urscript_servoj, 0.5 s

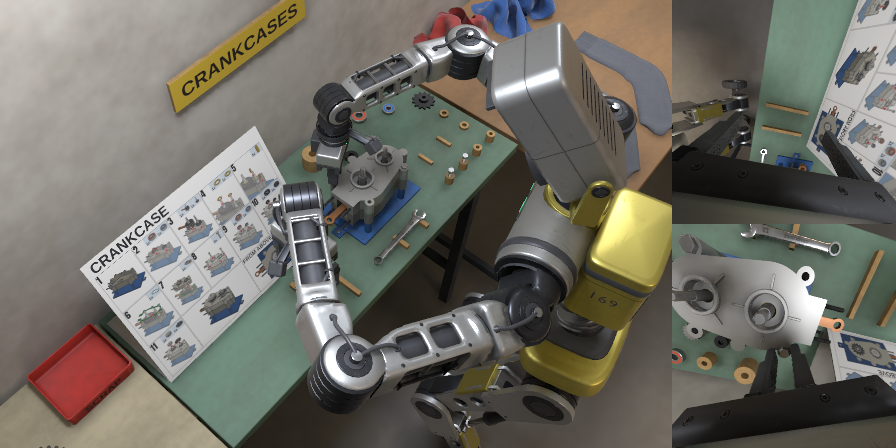R joints 94 11 -92 73 94 -90 -134, 497 -12 127, 0 0 -100, -28 96 0, 20. L joints 121 56 -112 110 107 -88 130, 407 247 192, 0 0 -100, 98 -19 0, 110. Torso joints 382. Base. Camera 40 769 1282, 28 -48 -83, -87 -50 0
servoj([1.6386, 0.1837, -1.6037, 1.2707, 1.6417, -1.5742, -2.3368]) # right
rq_move(209) # right
servoj([2.1196, 0.9743, -1.9609, 1.9252, 1.8759, -1.5371, 2.2633]) # left
rq_move(0) # left
set_torso([0.382])
set_base([0.000, 0.000, 0.0000])

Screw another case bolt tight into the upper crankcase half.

servoj([1.6383, 0.1838, -1.6033, 1.2705, 1.6413, -1.5744, -2.3382]) # right
rq_move(246) # right
set_base([0.000, 0.000, 0.0001])
